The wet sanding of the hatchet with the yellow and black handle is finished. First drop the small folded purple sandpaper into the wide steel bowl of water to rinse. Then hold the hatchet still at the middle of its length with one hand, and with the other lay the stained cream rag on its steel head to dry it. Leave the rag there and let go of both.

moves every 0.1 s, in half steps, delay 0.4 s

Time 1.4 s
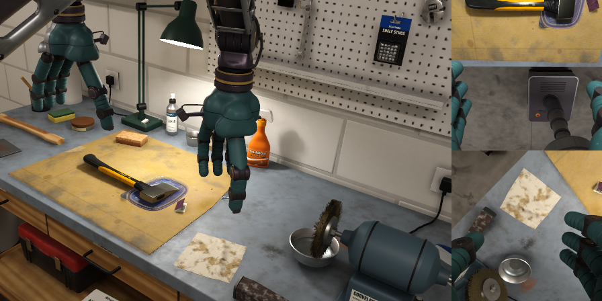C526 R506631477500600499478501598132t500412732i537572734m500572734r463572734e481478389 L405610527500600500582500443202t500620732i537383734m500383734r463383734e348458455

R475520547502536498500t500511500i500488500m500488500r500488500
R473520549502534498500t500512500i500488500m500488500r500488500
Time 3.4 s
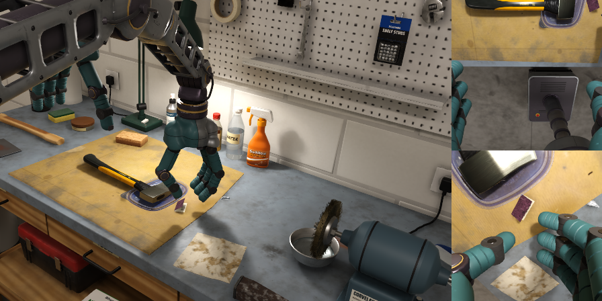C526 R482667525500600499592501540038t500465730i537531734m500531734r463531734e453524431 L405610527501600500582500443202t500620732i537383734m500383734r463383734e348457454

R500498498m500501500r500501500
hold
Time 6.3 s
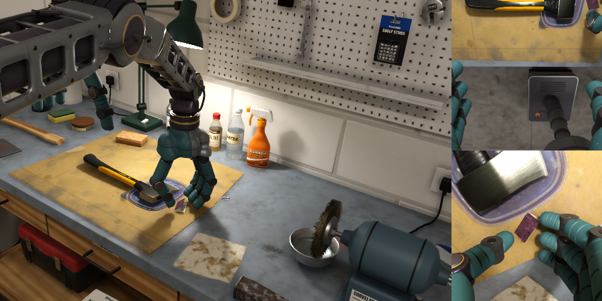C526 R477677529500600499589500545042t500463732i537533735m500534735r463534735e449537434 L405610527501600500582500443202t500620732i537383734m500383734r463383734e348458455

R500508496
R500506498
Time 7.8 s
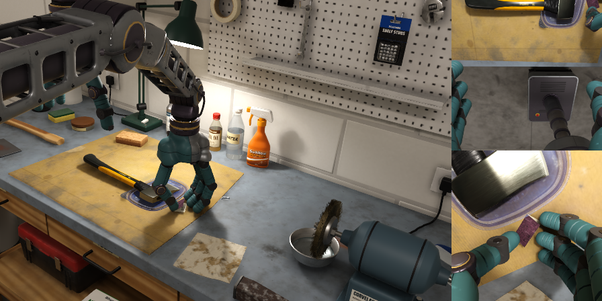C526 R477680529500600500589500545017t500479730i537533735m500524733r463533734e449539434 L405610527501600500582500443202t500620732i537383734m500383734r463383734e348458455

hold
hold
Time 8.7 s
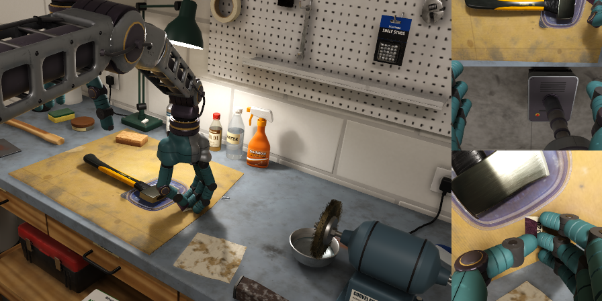C526 R477680529500600500589500545000t500503721i537533734m500526733r463533734e449539434 L405610527501600500582500443202t500620732i537383734m500383734r463383734e348458455

R524434483
R514464490
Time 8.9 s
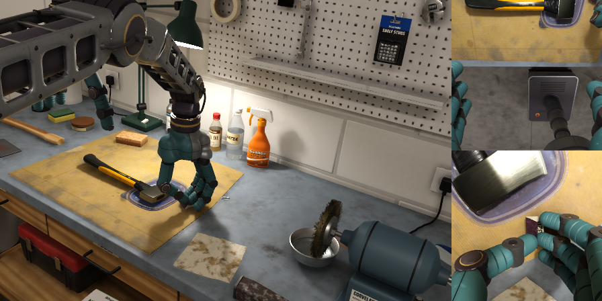C526 R478678529500600500589500545000t500503721i537534735m500526733r463533734e450535434 L405610527500600500582500443202t500620732i537383734m500383734r463383734e348458455

R506486494
hold
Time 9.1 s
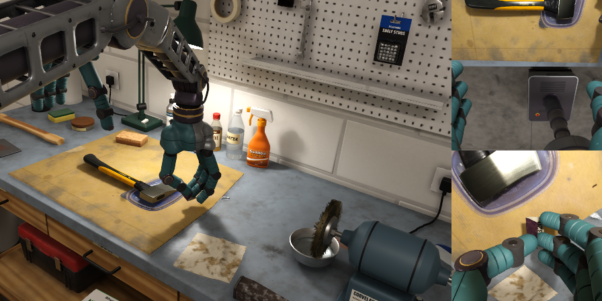C526 R481668527500600501589499545000t500503721i537534735m500526733r463533734e451526432 L405610527500600500582500443202t500620732i537383734m500383734r463383734e348458455

hold
hold
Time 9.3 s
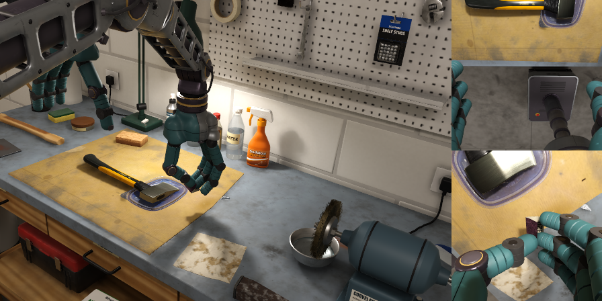C526 R483660526500600501589499545000t500503721i537534735m500526733r463533734e453520430 L405610527500600500582500443202t500620732i537383734m500383734r463383734e348458455

R528496483500496496500
R557496470500490492500
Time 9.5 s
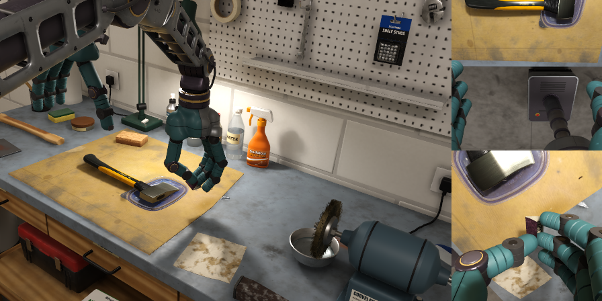C526 R484659525500600501589500545000t500503721i537534735m500526733r463533734e453519430 L405610527500600500582500443202t500620732i537383734m500383734r463383734e348458455

R581496460500486490500
R591496455500486488500 L502496496
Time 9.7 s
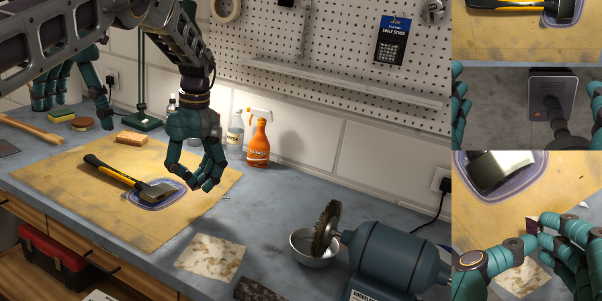C526 R484659525500600500589500545000t500503721i537534735m500526733r463533734e453520430 L405610527500600500582500443202t500620732i537383734m500383734r463383734e348458455

R595496455502486488500
R591496453500484488500
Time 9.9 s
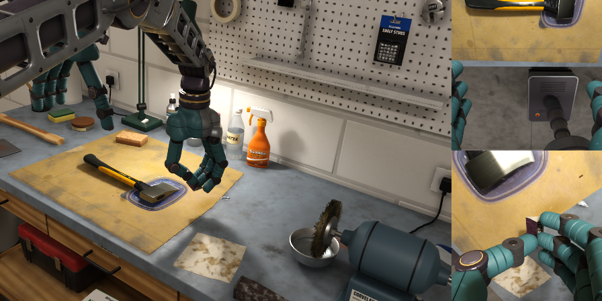C526 R486659524501600500589499546000t500503721i537534735m500526733r463533734e453519430 L405610527501600500582500443202t500620732i537383734m500383734r463383734e348458455

R593494451500484486500
R593496453500484484500
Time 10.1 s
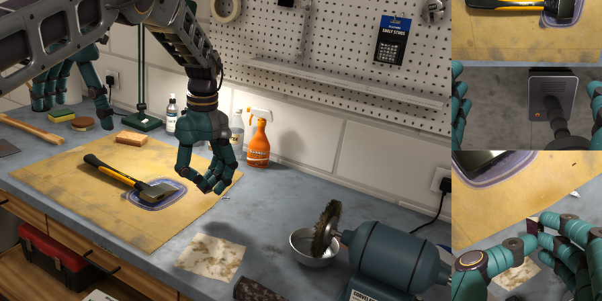C526 R494659520505600500586496551000t500503721i537534735m500526733r463533734e456517428 L405610527501600500582500443202t500620732i537383734m500383734r463383734e348458455

R593496455500486486500 L500496496
R593496453500486486500
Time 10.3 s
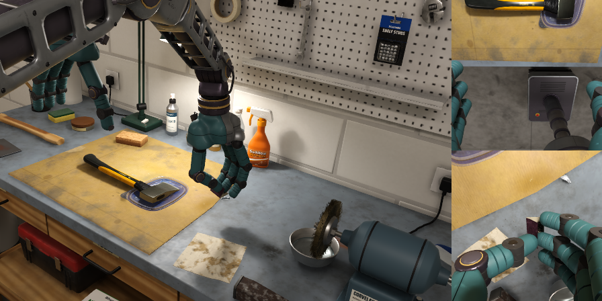C526 R505659516509600501583492556000t500503721i537534735m500526733r463533735e460515426 L405610527500600500582500443202t500620732i537383734m500383734r463383734e348458455

R595496453500484486500
R593496453500484486500
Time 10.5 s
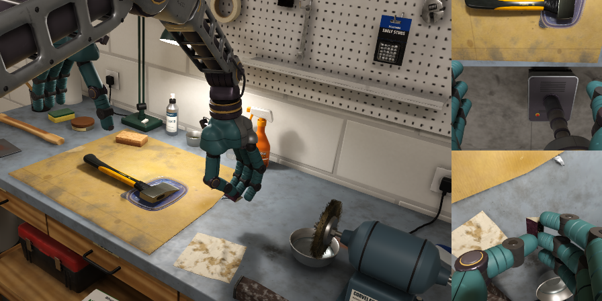C526 R515659511514599501578488561000t500503721i537534735m500526733r463533735e463513423 L405610527500600500582500443202t500620732i537383734m500383734r463383734e348458455

R591500449500486486500
R587504447500490488500
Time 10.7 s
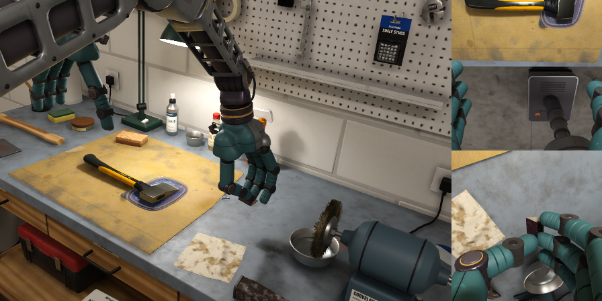C526 R525659506519598502574484565000t500503721i537534735m500526733r463533735e466511421 L405610527501600500582500443202t500620732i537383734m500383734r463383734e348458455

R576508446
R564512446
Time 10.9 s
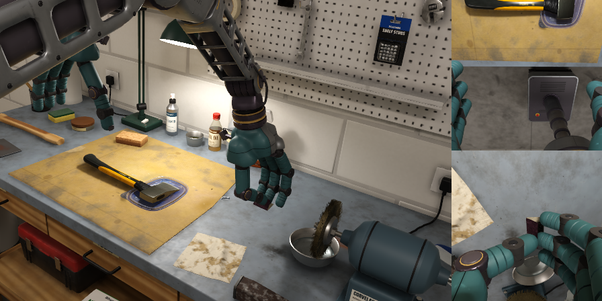C526 R536659502523597503569481570000t500503721i537534735m500526733r463533735e469510419 L405610527501600500582500443202t500620732i537383734m500383734r463383734e348458455

R553514450502500498500
R539514457
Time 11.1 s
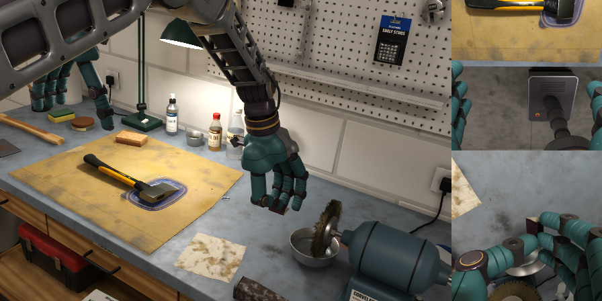C526 R546659496528596504564478574000t500503721i537534735m500526733r463533735e473509416 L405610527501600500582500443202t500620732i537383734m500383734r463383734e348458455

R529510465
R521508471
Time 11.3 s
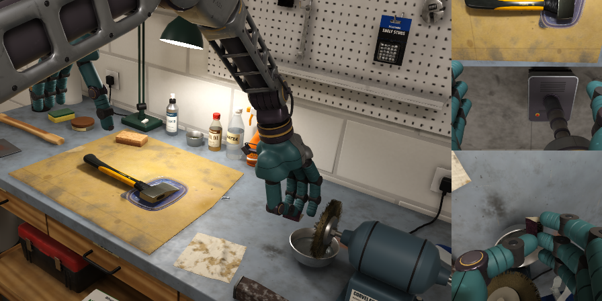C526 R555660491530595505562477575000t500503721i537534735m500526733r463533735e477510413 L405610527501600500582500443202t500620732i537383734m500383734r463383734e348458455

R515504480
R510502486
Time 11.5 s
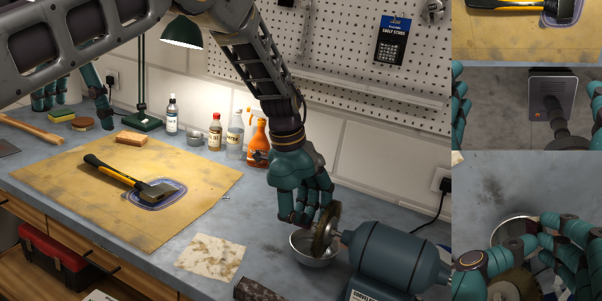C526 R560662486530595505562477575000t500503721i537534735m500526733r463533735e481510411 L405610527500600500582500443202t500620732i537383734m500383734r463383734e348458455

R504498492
hold
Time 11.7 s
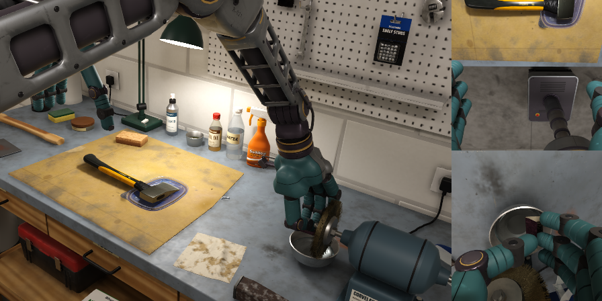C526 R564664482530595506561476575000t500503721i537534735m500526733r463533735e483510409 L405610527500600500582500443202t500620732i537383734m500383734r463383734e348457455

R498496498
hold
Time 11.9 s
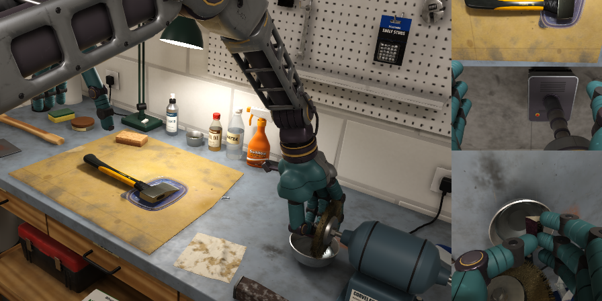C526 R566665480530595506561476575000t500503721i537534735m500526733r463533735e484511408 L405610527500600500582500443202t500620732i537383734m500383734r463383734e348458455

hold
hold
